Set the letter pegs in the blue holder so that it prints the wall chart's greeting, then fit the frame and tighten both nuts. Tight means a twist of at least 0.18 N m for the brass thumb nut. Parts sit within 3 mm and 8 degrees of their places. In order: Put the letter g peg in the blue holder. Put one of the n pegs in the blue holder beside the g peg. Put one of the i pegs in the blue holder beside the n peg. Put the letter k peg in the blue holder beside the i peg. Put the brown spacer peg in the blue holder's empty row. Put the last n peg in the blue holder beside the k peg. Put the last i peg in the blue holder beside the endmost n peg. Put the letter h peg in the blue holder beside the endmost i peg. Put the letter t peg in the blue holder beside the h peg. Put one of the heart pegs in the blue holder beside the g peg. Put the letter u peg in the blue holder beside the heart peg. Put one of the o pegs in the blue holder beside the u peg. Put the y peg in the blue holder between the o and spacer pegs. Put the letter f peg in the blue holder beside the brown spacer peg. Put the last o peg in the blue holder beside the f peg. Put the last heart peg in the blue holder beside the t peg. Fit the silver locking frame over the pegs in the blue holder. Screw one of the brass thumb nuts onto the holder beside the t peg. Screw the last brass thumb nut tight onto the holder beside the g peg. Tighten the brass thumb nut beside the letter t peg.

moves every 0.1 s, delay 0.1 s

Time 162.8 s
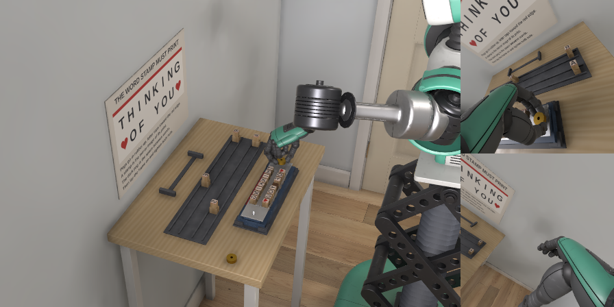C537 R560668658500600499408501538096t515488623i521606624m504606625r487607622l472604602e663631676 L535763591498600500597501475016t516469624i524440625m505437624r490457556l478459551e545678506

L499502498501558500500i499506498
L499502499500553500500t499485495
Re499500500 L499503499500548499500e507475496
L499502499501537499500
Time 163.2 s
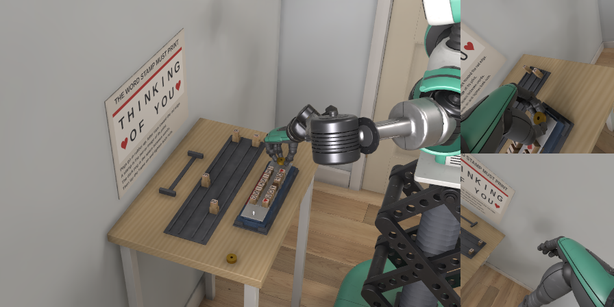C537 R560668658500600499408501538096t515488623i521606624m504606625r487607622l472604602e663630676 L535763591499600501551501414016t516469624i524439625m505437625r490457556l478459551e550674494

L498502499502526499500t500484495i498507498
L498502499501519500500t500482495i498508498m501508498e499480514
L497502500500517500500t500482494m501508497e498502503
L498502501500517500500
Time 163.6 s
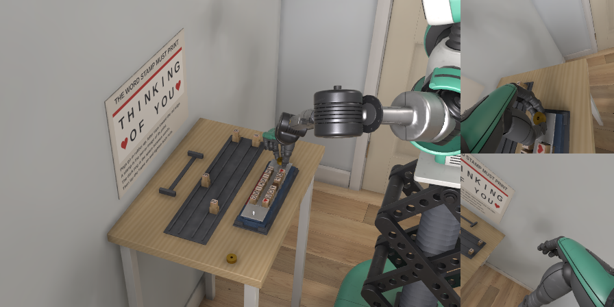C537 R560668658500600499408501538096t515488623i521606624m504606625r487607622l472604602e663630676 L535763590499600502517502401016t515469624i523439625m506436625r490457556l478459551e550666499

L498502500500518499500t500484495i499507498m500507498e498533484
L499502500500519499500t500485495i499506498m499506498e500537485
L499502500500528499500t500485496m499505498e498544492
L499502500500539499500t499486496i499505498m500505498e495543503
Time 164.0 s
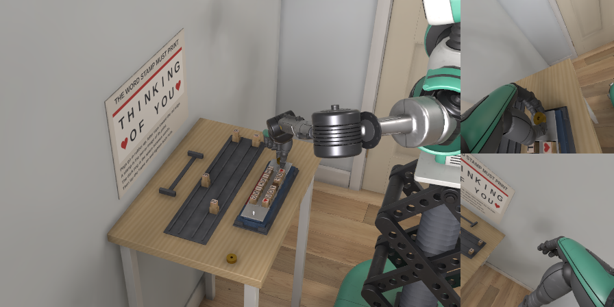C537 R560668657500600499408501538096t515488623i521606624m504606625r487607622l472604602e663630676 L535763590500600502491502400016t516469624i524439625m506437625r490457556l478459551e550680494

L499502500501548499500
L499502501501554499500i499506498
L499502502500559499500t499485495m500506498e483513547
L499502502500561499500t499484495i499507498
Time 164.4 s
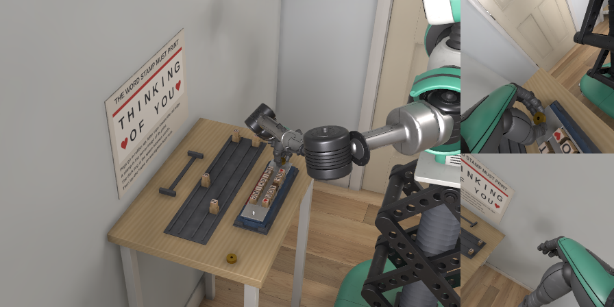C537 R560668657500600499408501538096t515488623i521606624m504606625r487607622l472604602e663630676 L534763590501600502430502428017t515469624i524439625m506436625r490457556l478459551e545690505

L500501502500562499500e487505560
L500501502499562499500t499483495m500507498
L500501502499562499500e496495558
L501501502499562499500
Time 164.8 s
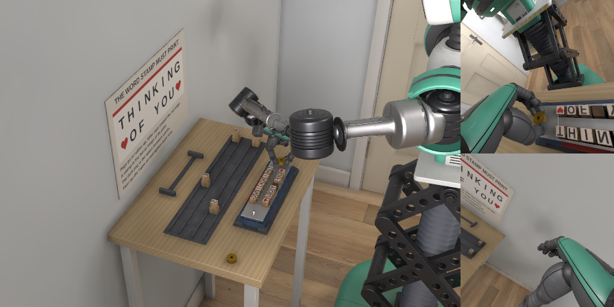C537 R560668658500600499408501538096t515488623i521606624m504606625r487607622l472604602e663630676 L534763590502600501400502495016t516469624i524439625m506436625r490457556l478459551e542691522

L501501502499562500500t499484495e502492543
L501501501499561500500t499485496m500506498
L501501501499555500500e503491524
L502501501499538500500t499486496i499506498
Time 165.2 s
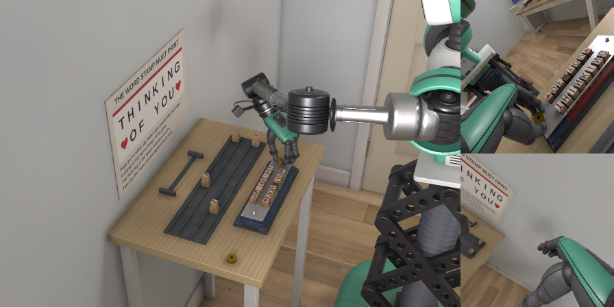C537 R560668658501600499408501538096t515488623i521606624m504606625r487607622l472604602e663631676 L534763590501600499438502579016t515469624i524439625m507436625r490457556l478459551e542688540

L502501501499521500500t499487496i499505498m499505498
L501501500499509499500t499488496
Lt499489497
Lt499488496
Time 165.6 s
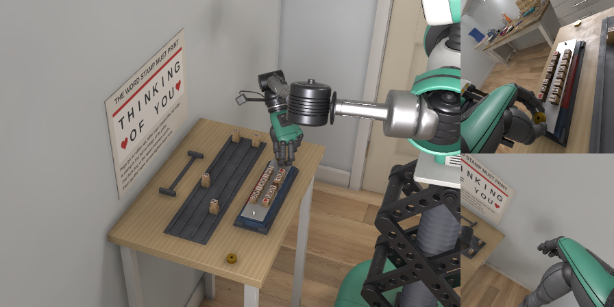C537 R560668658501600499408501538096t515488623i521606624m504606625r487607622l472604602e663631676 L534763591501600498462502593017t515469624i524439625m506436625r490457556l478459551e543687542

Lt500485495i498507498m500507498
Lt500486496i499506498m500506498
L502500500t500494498i500503499m500502499
L502500500500499500500t500501500i501500500m500499500
L501500500500498500500t500502500i500499500
L501499500500495500500t499502500i500498500m500498500
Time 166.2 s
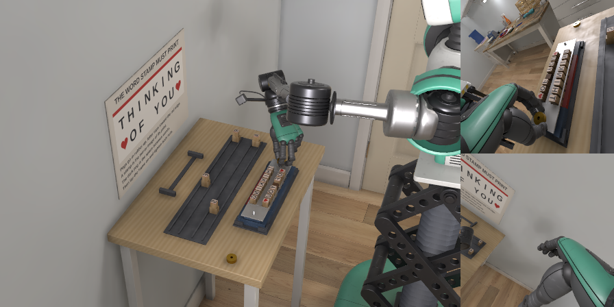C537 R560668658501600499408501538096t515488623i521606624m504606625r487607622l472604602e663631676 L534763591501600498462503593018t516470624i525438625m506435625r490457556l478459551e543687542

L501498500500478501500t499502500i499497500m500498500e500500495
L501497500500457501500t500504500i500496500m500496500
L499496499500444500500t500503500m500498500
L499496499501440500500i500498500e496506468
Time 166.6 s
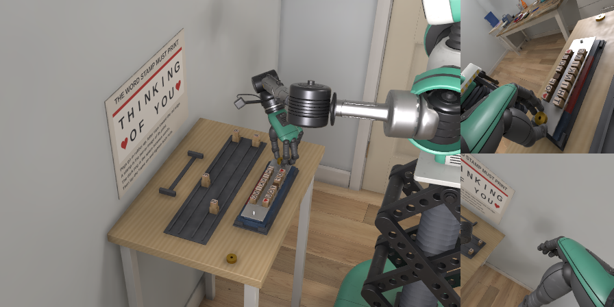C537 R560668658500600499408501538096t515488623i521606624m504606625r487607622l472604602e663630676 L534763591501600498436502577024t515473624i524435625m506433625r490457556l478459551e542687540

L499496499501439500500i500498500r500501504l500501503e497501460
L500496499500439500500i499498500m500499500e500499452
L501497499500439500500r500503505l501503504e503499448
L501498499501439500500r500501505l501501504
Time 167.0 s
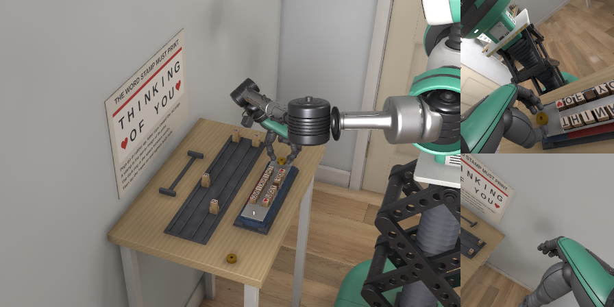C537 R560668658501600499408501538096t515488623i521606624m504606625r487607622l472604602e663630676 L534761590502600499400502493028t516475624i524432625m506431625r490459560l478460554e542689520

L500499499501439501500i500499500r500501505l501501504e512495443
L500500499501440501500r500499503
L501499500501443501500r500500502l500500502e517488454
L501499500501447501500
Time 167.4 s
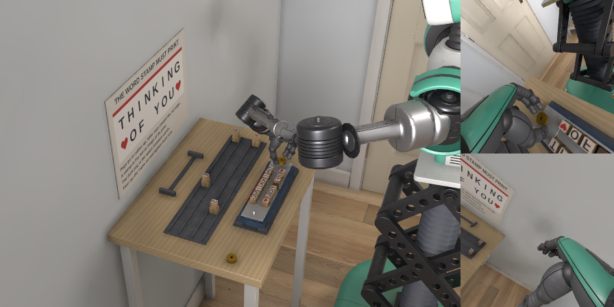C537 R560668658501600499408501538096t515488623i521606624m504606625r487607622l472604602e663630676 L534761590501600501439501421029t516475624i524431625m506431625r490460565l479461558e547686499

L501499500501453501500
L501499500501461501500e510480484
L500499500501468501500
L500499501501471501500e504485496
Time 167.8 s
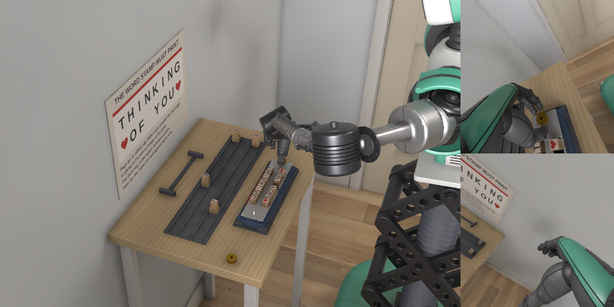C537 R560668658501600499408501538096t515488623i521606624m504606625r487607622l472604602e663630676 L534761590500600501490501400029t516475624i524431625m506431625r490460566l479461559e551681492

L502500501501471500500e504503493
L502499501500468500500e504521490
L500499500500465500500e504529489
L498499500500462501500
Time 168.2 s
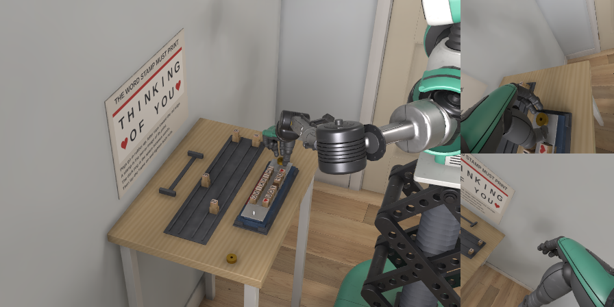C537 R560668658501600499408501538096t515488623i521606624m504606625r487607622l472604602e663631676 L535761591500600502531502405029t516475624i524431625m506431625r490460566l479461559e552681489

L499499500500456501500
L499499501500448501500
L499499502500442501500e479511541
L499500502500440501500
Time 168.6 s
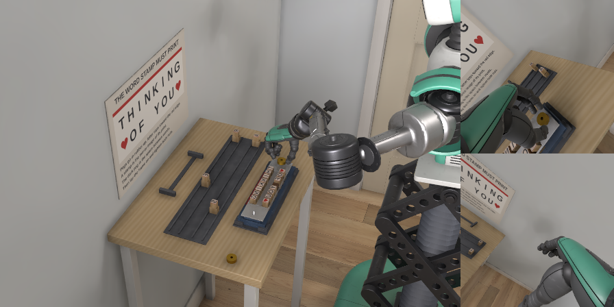C537 R560668657500600499408501538096t515488623i521606624m504606625r487607622l472604602e663630676 L534761590499600501580502440029t516475624i524431625m506431625r490460566l479461559e550689492

L500501501499439501500
L501502500498439501500e486519560
L502503500498439500500e491510560
L501504501498440500500e494492559
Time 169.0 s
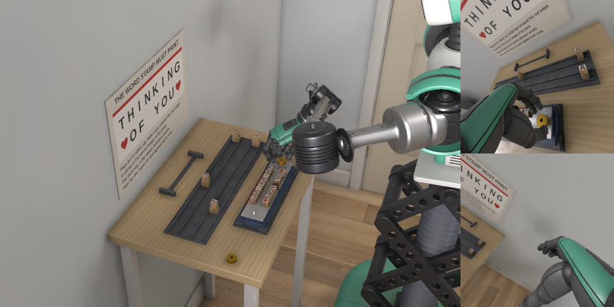C537 R560668658501600499408501538096t515488623i521606624m504606625r487607622l472604602e663630676 L534761590498600501595502530029t516475624i524431625m506431625r490460566l479461559e542696519

L501505500498452500500e497484548
L500504500498469500500e499486531
L500503499499485500500e500492515
hold
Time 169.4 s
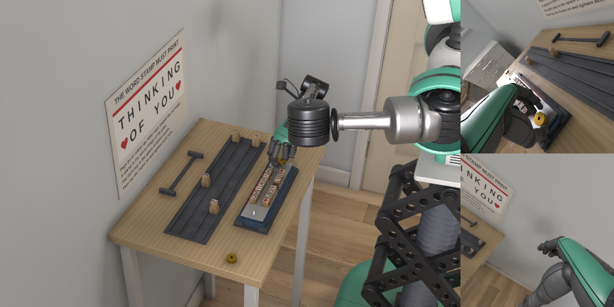C537 R560668658501600499408501538096t515488623i521606624m504606625r487607622l472604602e663630676 L534763591498600498563503577029t516475624i524431625m506431625r490460566l479461559e542691532

hold
L501500500500500499500
hold
Lt499497500i500503500m501503500
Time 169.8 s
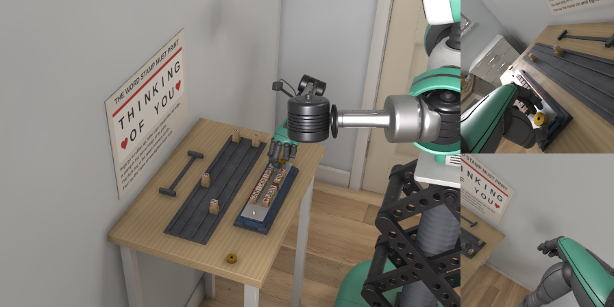C537 R560668658500600499408501538096t515488623i521606624m504606625r487607622l472604602e663630676 L534764590498600498562503579029t516475624i524431625m506431625r490460566l479461559e542691532

Lt499496500i500504500m501504500
Li500504500m500504500
Lt500496500i500504500m500505500
Lt500499500i500499500m499500500
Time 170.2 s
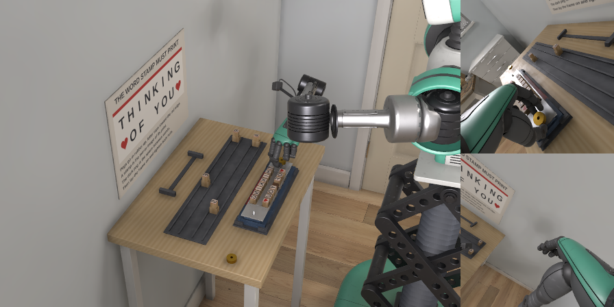C537 R560668658500600499408501538096t515488623i521606624m504606625r487607622l472604602e663630676 L534764591499600498562502579023t515472624i524435625m506435625r490460566l479461559e542691532

Lt501491498i499503499m500503499r500500499l500500499
Lt502479493i499509497m500508496r500500497l501500498
Lt503469487i498514495m500514493l501500497
L500499499500503500500t503472489m499513494r500500497
L500499499500514500500t502480493i498510497m499510496r500500497l501500497
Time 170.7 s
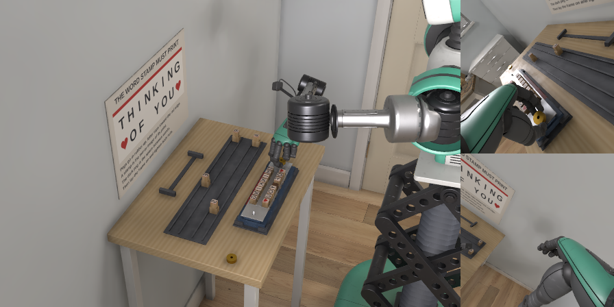C537 R560668658501600499408501538096t515488623i521606624m504606625r487607622l472604602e663630676 L534764591499600498562502579017t516469623i524437624m507436624r490460563l479461557e542691532

L500499499500527500500r500500497
L500499499500542500500t502476491i499511497m500511496r500500497l500500498e499481474
L500499499500553500500t502474490i499513496m500512495r500500497l500500498
L500499499500558500500t501473489l500499498
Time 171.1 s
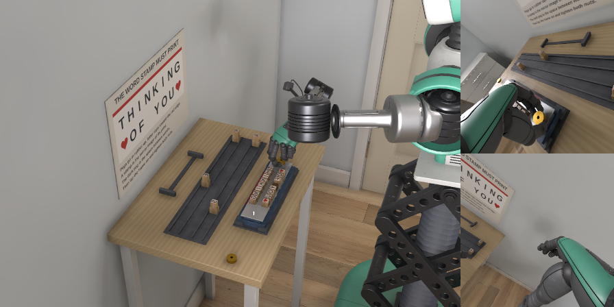C537 R560668658500600499408501538096t515488623i521606624m504606625r487607622l472604602e663630676 L534764591498600499589502545017t516469624i523437625m506437624r491460560l479461554e541685523

L499500499500559500500t501475490i498511496r499499498e509483449
L499500499500559500500t501476491i498510497m499511496l500499499
L500500499500559500500t501477491i498509497l500499499e518496442
L499500499500559499500t501478492i499508497m499510496r500499499
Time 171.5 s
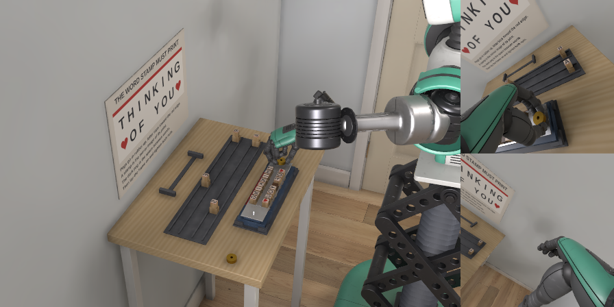C537 R560668658500600499408501538096t515488623i521606624m504606625r487607622l472604602e663630676 L535764591498600500594502465017t516469624i523438625m506437624r490459557l479460552e546680502

L499501499501555499500t501479493m500510496l500499499
L499500499501544500500t501480493m500509496r500499499
L499500499501533500500i499508498r500499499e504482496
L499501500501528499500r500498499
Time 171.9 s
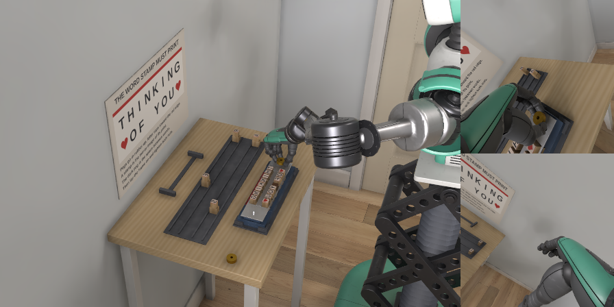C537 R560668657500600499408501538096t515488623i521606624m504606625r487607622l472604602e663630676 L535764590498600501550502413017t516469624i524438624m506437625r490458556l478459551e551676493

L499500500500527499500e499469515
L499500500500524499500e498477516
L498500500500521500500t501481494
L499500501501520500500
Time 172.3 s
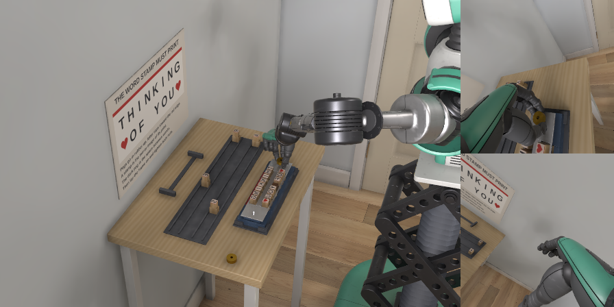C537 R560668658501600499408501538096t515488623i521606624m504606625r487607622l472604602e663631676 L535764590500600502520502402017t515469624i524438625m506436624r490457556l478459551e550668498

Re500500501 L500500501501520500500t500479492e499534486
L500500501500520499500t500478492
L499500501500522499500t501479493m500508497e499533493
L499501501500533500500t501481494i498507498e496538502
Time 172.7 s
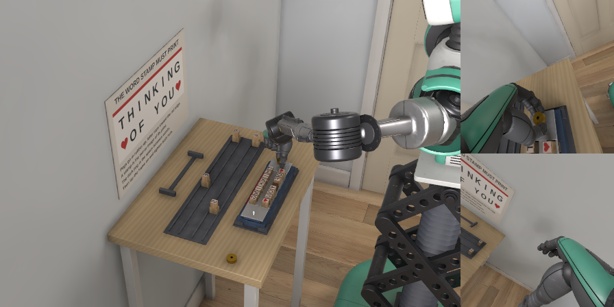C537 R560668657500600499408501538096t515488623i521606624m504606625r487607622l472604602e663631676 L534764590500600502493502400017t515469624i524438625m506437624r490457556l478459551e550677494

L499500500500546500500t501479493m500509497
L500500501500555499500
L500500501500558498500t501480493i499508497
L500500502500559499500t500481493e484510553
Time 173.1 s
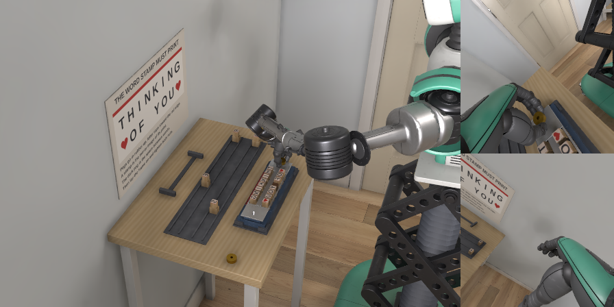C537 R560668657500600499408501538096t515488623i521606624m504606625r487607622l472604602e663630676 L534764590500600502440502420017t515469624i523438625m506437625r490457556l478459551e547689500

L500500501500559499500t500481494m500508497
L500500501499559500500i499507498e491502557
L501500502499559500500t500480493e495497555
L501499502499559500500e499492551
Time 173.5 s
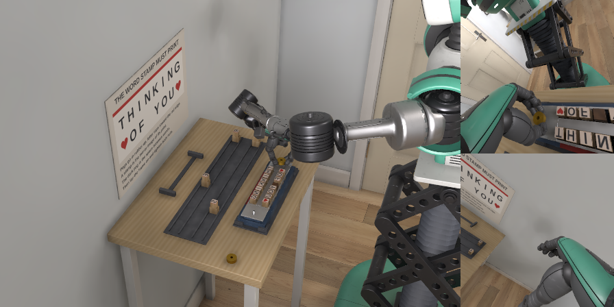C537 R560668658501600499408501538096t515488623i521606624m504606625r487607622l472604602e663630676 L534764590502600501400502500017t515470624i524438625m507437625r490457556l478459551e541691525

L501499501499559500500
L502499501499560500500e503492536
L502499501498559500500
L501499500498546500500
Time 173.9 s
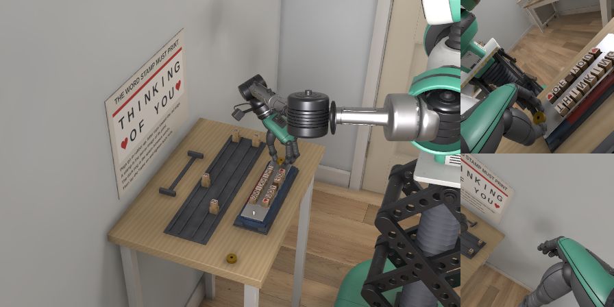C537 R559668658501600499408501538096t515488623i521606624m504606625r487607622l472604602e663630676 L534764591502600500424502566017t515470624i524438625m507437625r490457556l478459551e542689537

L501499500499528501500t500481494
L501499500499513501500e501494504
hold
hold
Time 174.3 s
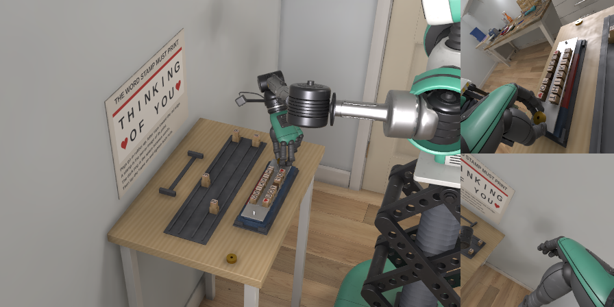C537 R560668658501600499408501538096t515488623i521606624m504606625r487607622l472604602e663631676 L534764591501600498461502592017t515469624i524438625m507436625r490457556l478459551e543687542

hold
Lt500489497i499504499m499505498
L501499499t500498500i500501500m500501500
L501499499500498500500t500501500i500499500m500499500
L501498499500493500500t500501500i500498500m500498500
L501498500500474501500t500501500i500498500m500498500
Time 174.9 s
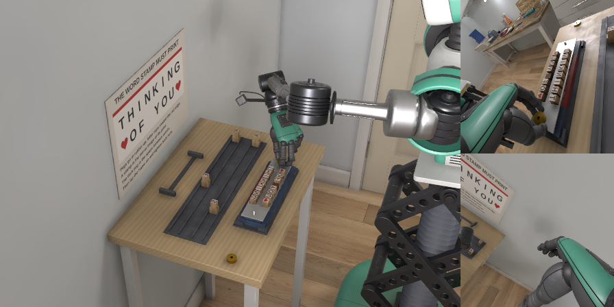C537 R560668658500600499408501538096t515488623i521606624m504606625r487607622l472604602e663631676 L534764591502600498460503592021t515472625i524437625m507435625r490457556l478459551e543687542

L500496500500454501500t500501500i500497500m500497500e498507485
L499495499500443500500t500503499i500497500m500497500e497506476
L499495499500440500500e497504467
L500497498500439500500t500502500i500498500r500501502l500501501e498503458
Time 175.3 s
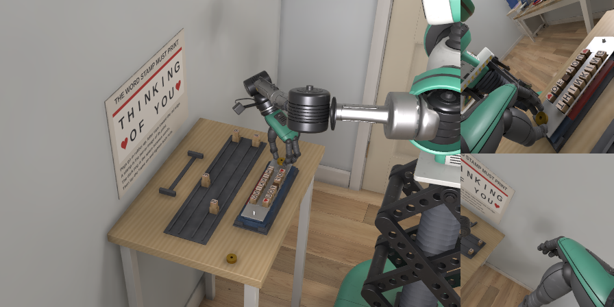C537 R560668658500600499408501538096t515488623i521606624m504606625r487607622l472604602e663631676 L534762591502600499414503551026t515474624i524433625m507432625r490457556l478459551e542689533

L500496499500439500500m500499500r500504503l501503503
L500497499501440501500i500499500r500501505l501502505e504498446
L501499499501440501500i500499500r500501503l500501503
L501500499501439500500r500499505l500500502e513494442
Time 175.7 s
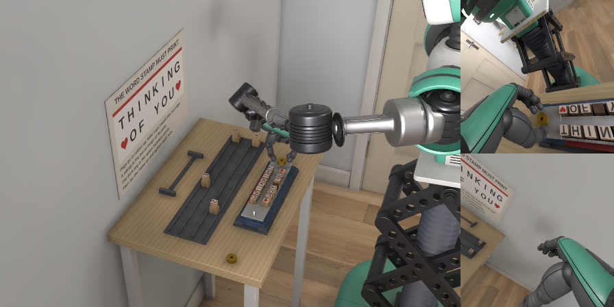C537 R560668658501600499408501538096t515488623i521606624m504606625r487607622l472604602e663630676 L534761591502600500402502480029t515475624i524432625m507431625r490460559l479461554e542689519

L500499499501439500500l500500502
L500499500501442500500
L500499500501446501500r500500502e517484463
L501499500501453501500l500500502
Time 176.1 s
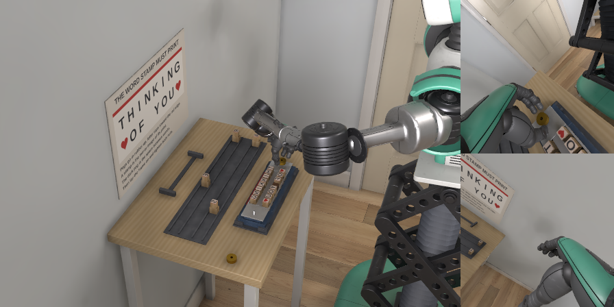C537 R560668658501600499408501538096t515488623i521606624m504606625r487607622l472604602e663631676 L534761590501600501457502410029t515475624i524431625m507431625r490459564l478461557e549685495

L501499500501461501500
L501499500501467501500r500501501
L501499500500470500500l501500501e505496493
L501499501500469500500e505512489
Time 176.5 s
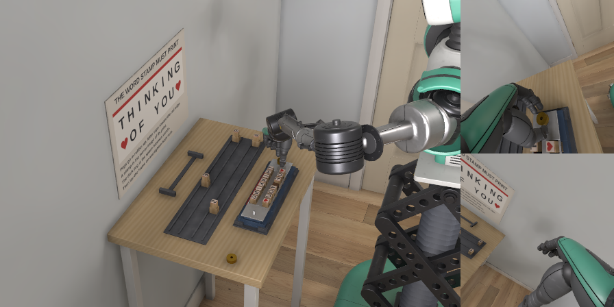C537 R560668658501600499408501538096t515488623i521606624m504606625r487607622l472604602e663630676 L534761590499600502509502400029t515475624i524431625m507431625r490459565l478461559e552679490

L500500501500466500500
L499500500500464501500
L499498501500460501500
L500499501500452501500
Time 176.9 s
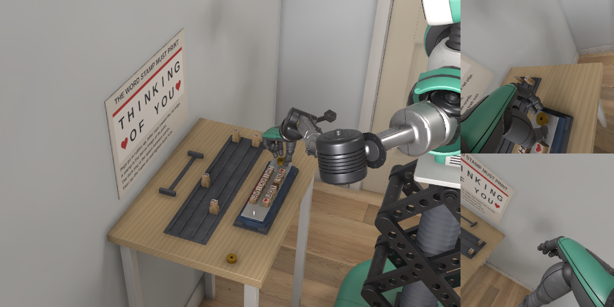C537 R560668658500600499408501538096t515488623i521606624m504606625r487607622l472604602e663631676 L534761590499600502553502415029t515475624i524431625m507431625r490460566l479461559e552686489

L500499502500445501500
L500499501500441502500e478511547
L500500501499440501500
L500501501499439501500
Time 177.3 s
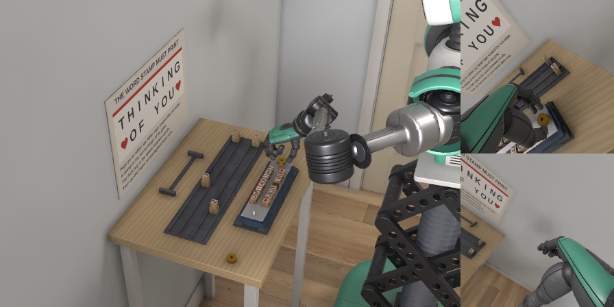C537 R560668658500600499408501538096t515488623i521606624m504606625r487607622l472604602e663631676 L534761590499600502594502466029t515475624i524431625m507431625r490460566l479461559e547690499

L501503501499439500500e489519559
L501504500498440500500e492503557
L501504500498447500500e495488552
L501504500498462500500e498485537
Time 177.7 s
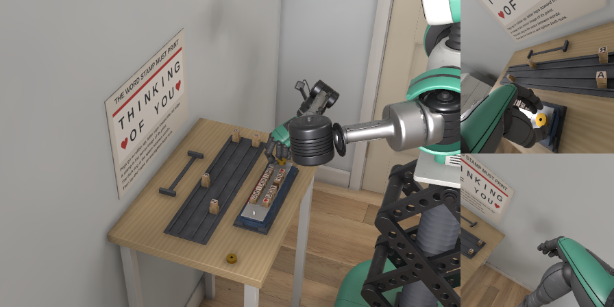C537 R560668658500600499408501538096t515488623i521606624m504606625r487607622l472604602e663630676 L534762591498600500588502547029t515475624i524431625m507431625r490460566l479461559e542695521

L501504499498479500500e500490521
L500502499499491499500e500495509
hold
hold
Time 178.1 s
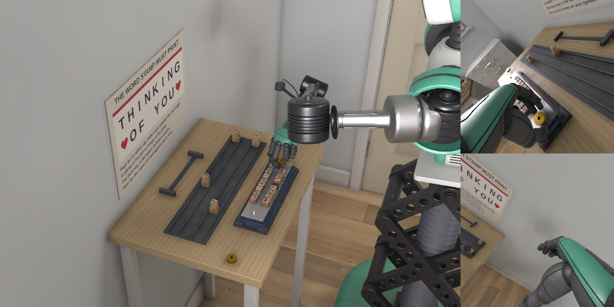C537 R560668658501600499408501538096t515488623i521606624m504606625r487607622l472604602e663631676 L534764590498600498565502576029t515475624i524431625m507431625r490460566l479461559e542691532

hold
Lt500498500i500501500m500502500
Lt500495500i500504500m500505500
hold
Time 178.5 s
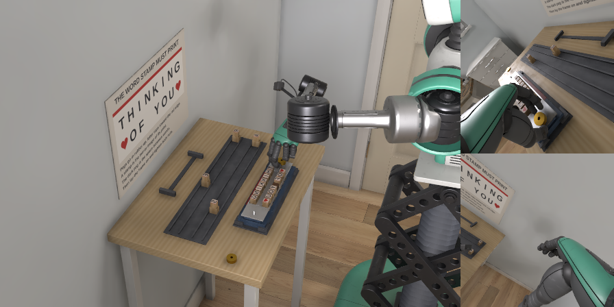C537 R560668658500600499408501538096t515488623i521606624m504606625r487607622l472604602e663631676 L534764590499600498565502576026t515473624i524432625m507433625r490460566l479461559e542691532

Lt500496500i500504500m500505500
Lt500499500i499500500m500501500
Lt501490497i499503499m500504498r500500499l500500499
Lt501482494i499507498m499508496r500500497l500500497
Lt502478492i499509497m499510496
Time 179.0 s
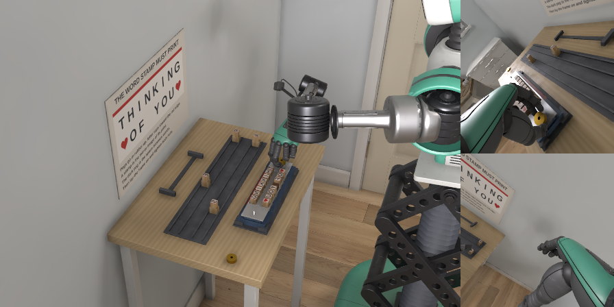C537 R560668658500600499408501538096t515488623i521606624m504606625r487607622l472604602e663631676 L534764590499600498565502576019t516470624i523436625m507436625r490460565l479461559e542691532

L500500500500501501500i499509497r500500497l501500497
L500499499500509500500i498510497m500510496r500500497l501499498
L500499499500521500500l501499498
L500500499500537500500r500500497l500500498
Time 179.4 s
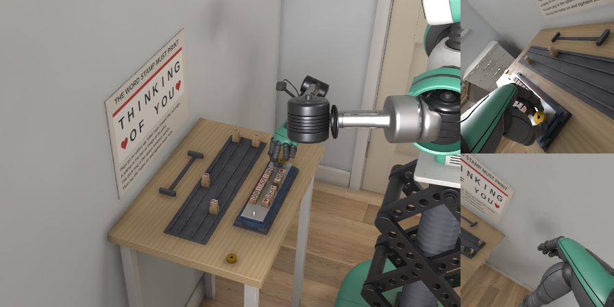C537 R560668658500600499408501538096t515488623i521606624m504606625r487607622l472604602e663631676 L534764590499600498571502570017t516469624i523437625m506437625r491460561l479461555e541690531

L499500500500549500500t500481494l500500498e501481468
L499500500500556500500r499500497l500500498
L499500500500558499500t500478492i499510497m500510496l500499498e508482452
L500500500500558499500t501475491i499510497m500510496r500499498
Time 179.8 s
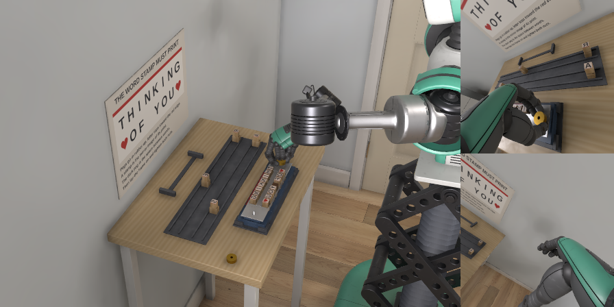C537 R560668658500600499408501538096t515488623i521606624m504606625r487607622l472604602e663630676 L534764590497600499599503510017t516469624i523437625m506438624r490460558l479460553e542684519

L500500500501558499500l500499499
L500501500501558499500t501476491r500499499l500499499
L500501499501557499500t501477492r499499499
L500501500501547500500t501478492i498509497m500509496
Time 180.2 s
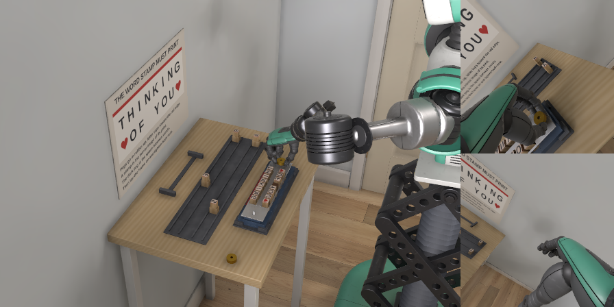C537 R560668657500600499408501538096t515488623i521606624m504606625r487607622l472604602e663630676 L534764590498600500575502434016t516469624i524438625m506437624r490459557l478459551e548680498

L500501500501535500500t500480493r500498499l500499500
L500501500500526499500i499508497
L500501500500524498500
L500501500500523499500e498473516
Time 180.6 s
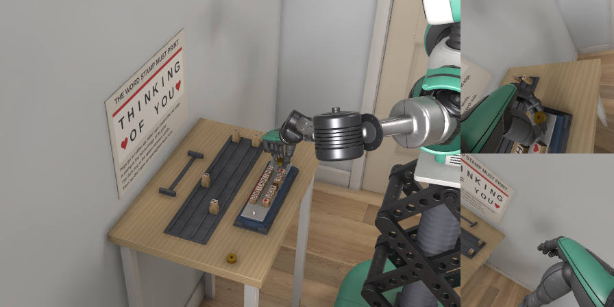C537 R560668658501600499408501538096t515488623i521606624m504606625r487607622l472604602e663630676 L535764590499600502532502405017t515469624i524437624m506437624r490457556l478458551e551672495

L499501500500521500500e498484512
L499501500500519500500
L500501501500519499500t501479492i498509497
L500501501500519499500e500534487
